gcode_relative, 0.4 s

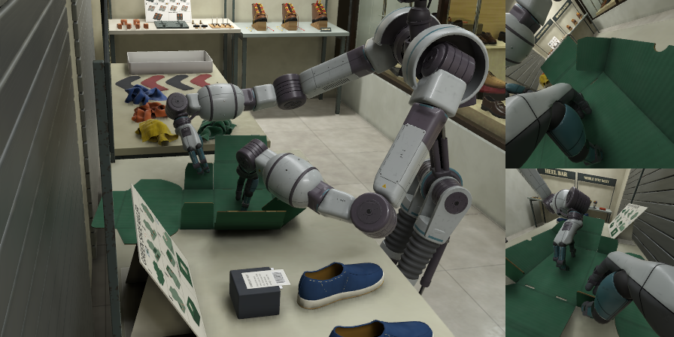R 735 -173 91, -38 1 -93, -1 100 1, 24, tips 21 36 153, 29 80 154, 6 81 154. L 595 -11 24, 18 -1 -98, -1 100 -1, 75, tips 21 -10 154, 30 -106 155, 6 -105 154. Base. Camera 693 1938 945, -6 -92 -38, -100 5 3

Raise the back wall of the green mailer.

T1 G91 G1 X0.0 Y0.0 Z0.0 A0.0 B0.1 C0.0 S24.1
T2 G91 G1 X0.0 Y0.0 Z0.0 A0.0 B0.0 C0.0 S51.0
T2 M100 (thumb) 0.1 -6.5 -0.9
T2 M100 (index) -0.2 3.4 0.1
T2 M100 (middle) 0.1 1.5 0.0
